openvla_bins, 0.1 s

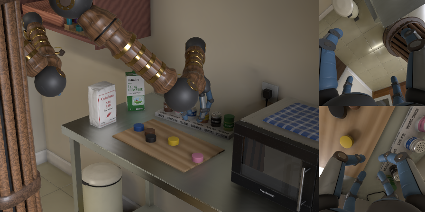R 141 34 2129, 1 91 40, 91 -18 38, 57, tips 0 -38 178, 39 0 179, 0 38 178, -39 0 179. L -515 -82 2244, 0 92 40, 86 21 -47, 195, tips 0 110 179, 110 0 179, 0 -110 179, -110 0 179. Camera 988, 0 -92 -40

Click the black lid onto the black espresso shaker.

115 132 126 129 115 123 74 128 128 128 128 128 128 128 128 128 128 128 128 128 128 128 128 128 128 255 128 128 128 128 128 128 128 128 128 128 128 128
